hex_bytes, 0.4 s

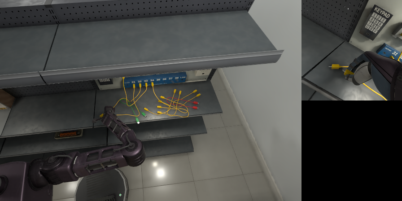R -292 894 410, -26 96 2, -9 -5 99, 9, tips 13 26 104, 18 48 106, 3 49 105, -11 45 103, -23 44 92. Base. Camera 2001, -1 87 50, 100 1 0

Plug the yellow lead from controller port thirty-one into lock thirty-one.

8C792455F8A27F9848FFF800800800800800800800800800800800800800800800800800800
